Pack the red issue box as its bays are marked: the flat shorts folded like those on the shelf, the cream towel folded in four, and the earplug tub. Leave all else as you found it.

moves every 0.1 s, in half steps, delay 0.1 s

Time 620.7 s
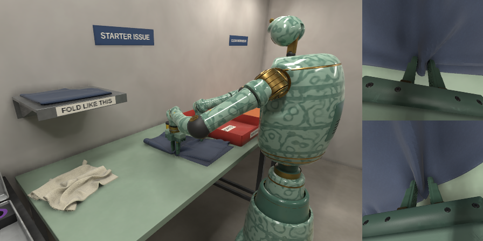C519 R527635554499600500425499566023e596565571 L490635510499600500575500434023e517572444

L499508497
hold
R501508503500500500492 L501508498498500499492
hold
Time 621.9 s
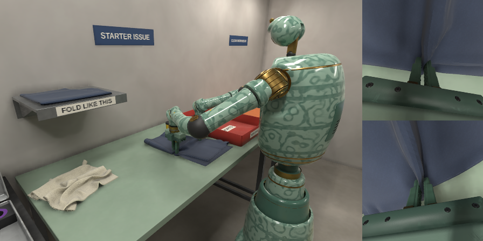C519 R526634553499600500425499566008e595565571 L490635511500600501575501434008e517571444

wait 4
R506502502 L500498496
R506490502 L500488496
R503476503 L499474497
R501462503 L499460497
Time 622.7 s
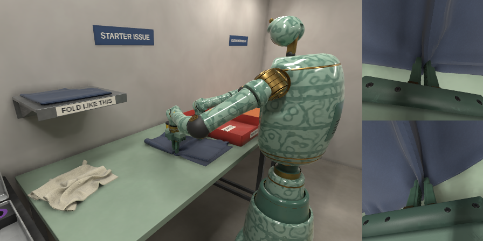C519 R527633554500600499425500566008e596564573 L490633510500600501575500434007e516570443

R502456501 L501454498
R502456501 L499454497
R502458501 L499456497
R501456503 L499456497
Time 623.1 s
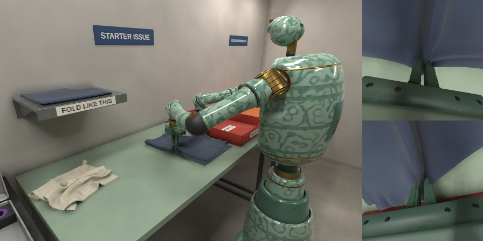C519 R527625553500600500425500566008e596562575 L490625510500600501575501434007e515567443

R502456501 L501456498
R502456501 L501456498
R502456501 L499456497
R502456501e496472511 L499456497
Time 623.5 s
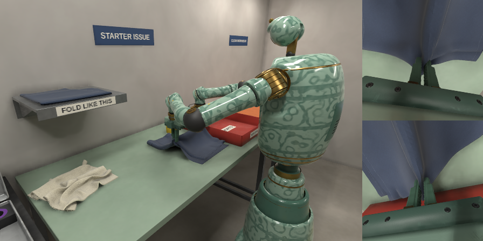C519 R527615554500600500425500566008e595557578 L490615510500600501575501434007e513562442

R500456500 L501456498
R502458501 L501458498
R502468501 L499464497
R502478501 L499474497
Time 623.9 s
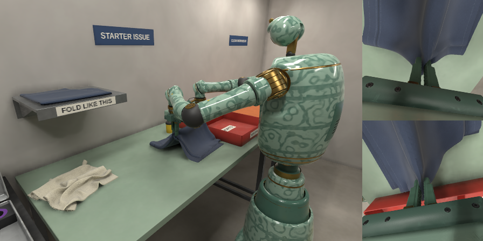C519 R527606554500600500425500566008e594551580 L490606510500600501575501434007e511557442

R500488500
R500494500
hold
hold
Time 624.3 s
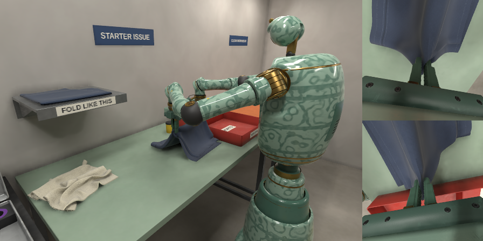C519 R527604554500600500425501566008e594551580 L490604510500600501575500434007e511557442

hold
R502486501 L501482498
R502470501 L501466498
R502454501 L499452497497500501500
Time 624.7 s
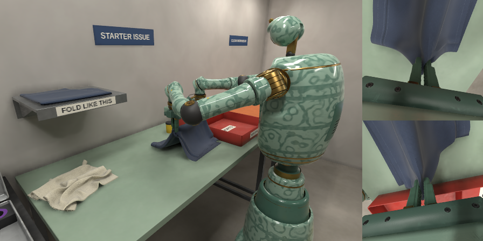C519 R526602554500600500425500566008e594550580 L490602510500600501575500434007e511556442

R502446501 L501446498
R502442501 L501442498
R502442501 L499440497
R502442501 L499438497
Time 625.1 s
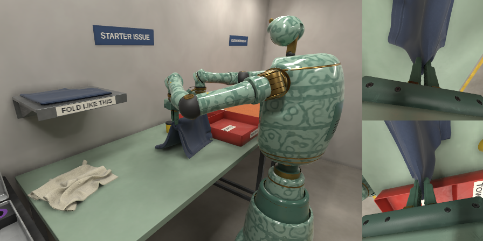C519 R527591554500600500425500566008e593544581 L490591511500600500575500434007e509550442

R502442501 L499440497
R502440501 L499438497
R502440501 L500440496
R502440501 L501438496
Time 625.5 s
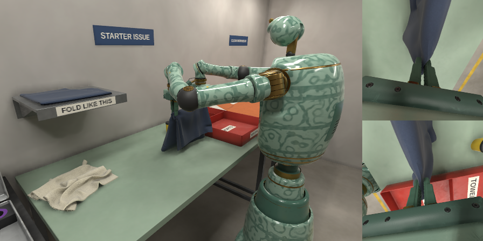C519 R527577554500600500425500566008e593534582 L490577510500600500575500434007e507541443

R502442501 L501440498
R504444501 L500442500
R505446504 L503444503
R507450509 L506448507
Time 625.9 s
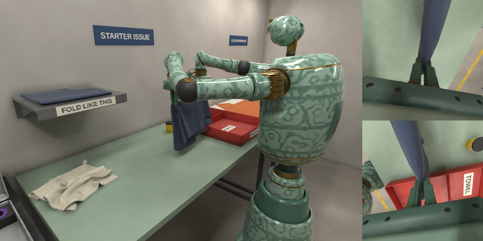C519 R527567554500600500425500566008e592528581 L490567511500600501575500434007e507535444

R510454514 L507452509
R513458518 L510456512
R516464521 L513460518e501460513
R518466526 L516466521e503456516
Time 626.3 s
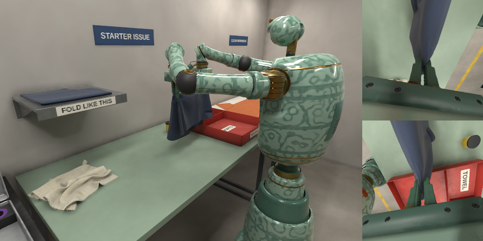C519 R529557557500600500425500566008e594521582 L492558513500600501575500434007e506528447

R519470528 L519468524
R522474532 L521472529
R525480535 L522478532
R528484540 L525482537
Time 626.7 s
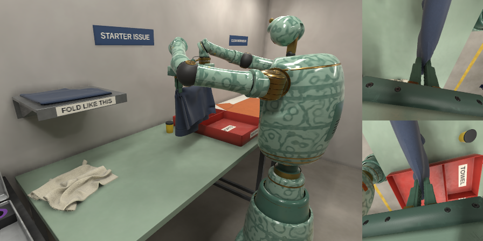C519 R533551563500600500425500566008e599517589 L497551520501600501575500434007e507520453

R531488543 L528484540
R533490549 L531488543
R533492549 L533492544499500502500
R534494551 L532494546
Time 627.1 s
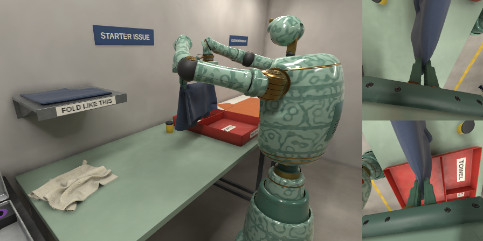C519 R540549573500600500425500566008e605515597 L503549530501600500575500434007e508517461

R535496549 L532494546
R535496549 L532494546
R535496549502500501500 L535494545
R534498551e536512535 L534494547
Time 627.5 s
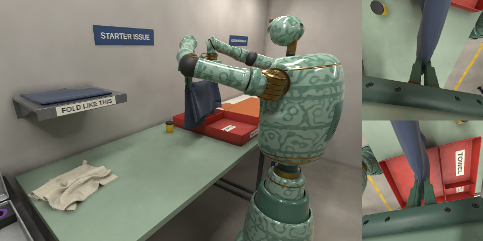C519 R546548581500600499425500566008e610515602 L509549538501600500575500434007e509515468

R534498551 L532496546
R535500549 L532498546
R535498549 L532498546
R535500549 L533498544
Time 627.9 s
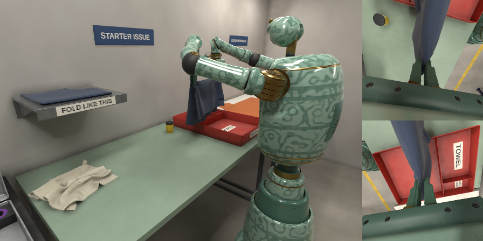C519 R554548593499600500425500566008e620517611 L517548550501600500575500434007e513513481

R535500549 L533500544
R535502549e539494521 L533500544e518502549
R535502549 L533500544
R535500549 L533502544499500502500
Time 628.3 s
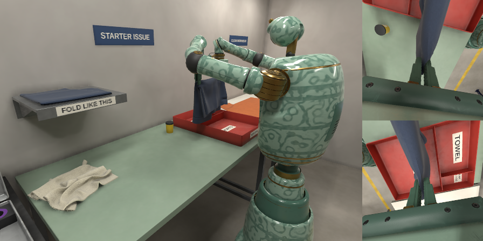C519 R560548603499600500425500566008e628517615 L524549560501600500575500434007e517513491

R535502549 L534502547
R534502551 L532500546
R535504549 L532500546
R536502547 L533500544
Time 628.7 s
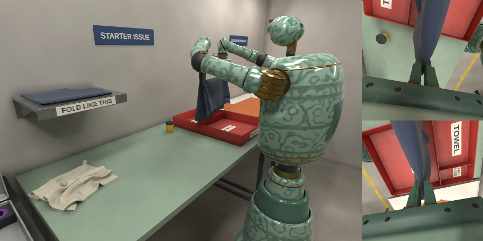C519 R567549613499600499425500566008e636519619 L531549570501600500575499434007e524513501

R535502549e538496512 L533500544
R534502551 L532500546e541508549
R535502549 L532500546e545510551
R535502549 L532500546
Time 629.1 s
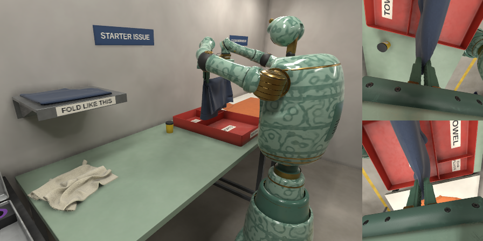C519 R573550622499600499425500566008e642518621 L537550579501600500575499434007e530513508

R533500549 L531500543
R528500538 L525500535501500503500
R522500527 L517498523
R512500515 L507498511
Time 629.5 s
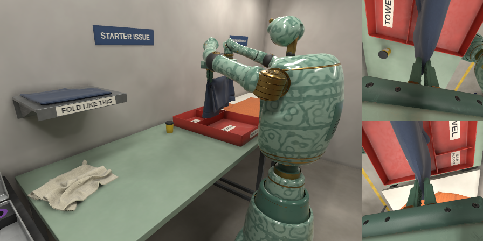C519 R580550630499600499425500566008e647520622 L543550587501600500575499434007e541514517

hold
L499498497
hold
hold
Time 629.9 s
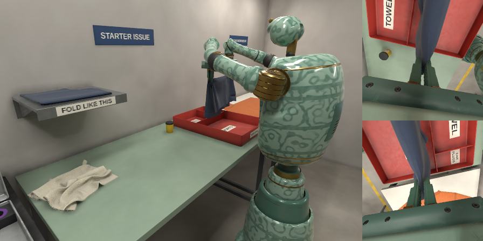C519 R580550632499600499425500566008e648520623 L544550589501600500575500434007e543514519

hold
hold
hold
hold
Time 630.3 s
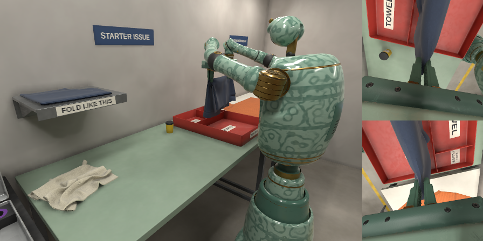C519 R580550632499600499425500566008e648520623 L544550589501600500575500434007e543514519

hold
hold
hold
hold
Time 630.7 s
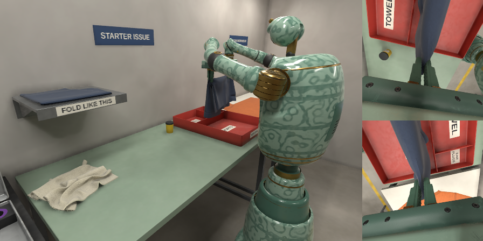C519 R580550632499600499425500566008e648520623 L544550589501600500575500434007e543514519

hold
hold
hold
hold
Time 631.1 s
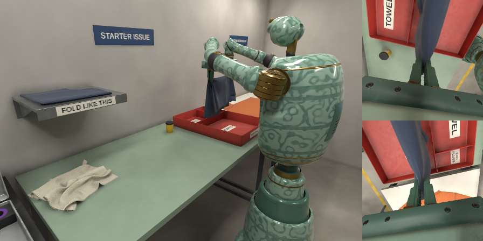C519 R580550632499600499425500566008e648520623 L544550589501600500575500434007e543514519

hold
hold
hold
hold
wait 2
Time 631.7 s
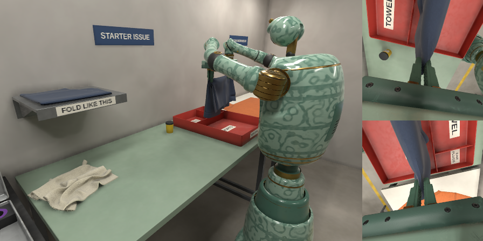C519 R580550632499600499425500566008e648520623 L544550589501600500575500434007e543514519

hold
hold
hold
hold
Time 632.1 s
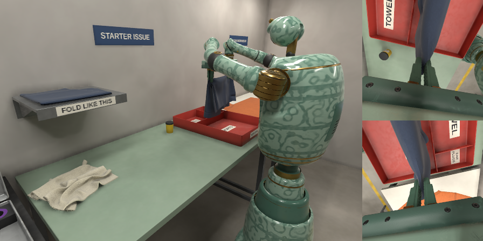C519 R580550632499600499425500566008e648520623 L544550589501600500575500434007e543514519

hold
hold
hold
hold
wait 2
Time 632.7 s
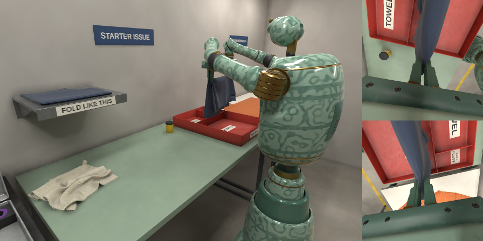C519 R580550632499600499425500566008e648520623 L544550589501600500575500434007e543514519

hold
hold
hold
R493502508505500504500 L490502505504500506500
R481504516510500508500 L478504513508500512500
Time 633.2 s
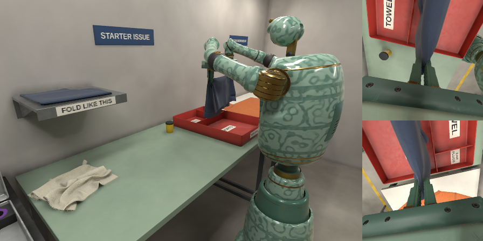C519 R580550632498600500425498566008e648521623 L543550589499600502575502434007e543514519

R471508526514500514500 L469506520512500515500
R465510530517500517500 L463508525515500518500
R465510532518500520500 L462508528516500521500
R464508534520500520500 L459508530518502521500
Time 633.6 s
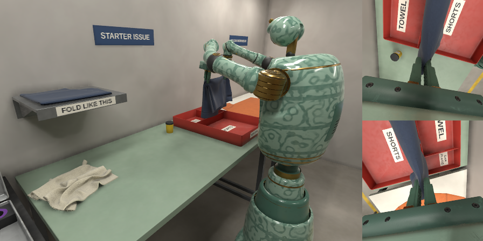C519 R573552638487599511426483565008e646526623 L536552595488599511574517435007e542517519

R464508534520500520500 L459508530518502521500
R463510531518500520500 L460508528518500521500
R466512528518500521500 L464510523518500521500
R472516524518502520500 L472514519516500521500
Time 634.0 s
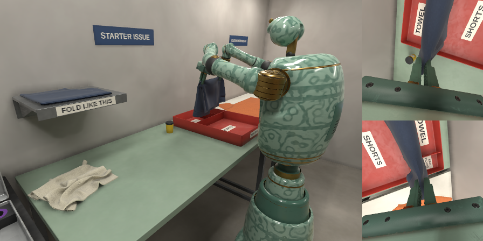C519 R566554644475595521429468562008e645531623 L529555600476594522571533438007e541519518

R483522517514502514500 L480522514510500514500
R492530510 L487528506
R499536504 L494534500
R503540499 L500538496
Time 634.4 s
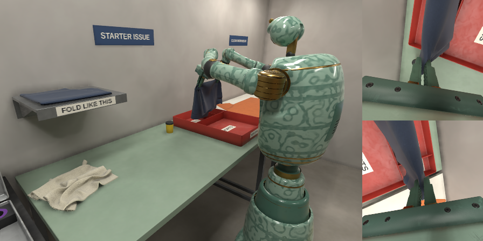C519 R562560646468591527432458560008e646538623 L526560603469591528568541440007e538523517

R508542495 L503540491
R511542493 L506540489
R514540490 L509540486
R515538488 L512538485
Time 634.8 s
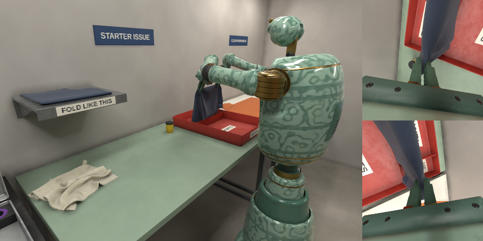C519 R564569645468591527432458560008e649542623 L527569602469591528568542440007e536528516

R518538487 L515538482
R520538486 L516536480
R521536484 L516536480
R521534484 L518534479
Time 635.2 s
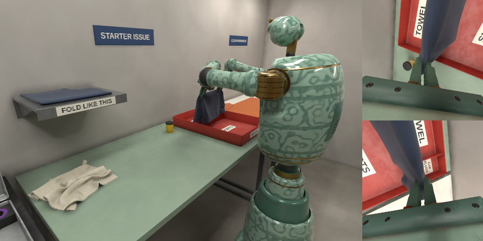C519 R567577642468591527432458560008e654547623 L531577599469591528568542440007e533532514

R523534483 L519534477
R524534481 L521532478
R526532482 L522530476
R527530480 L522530474e491506490
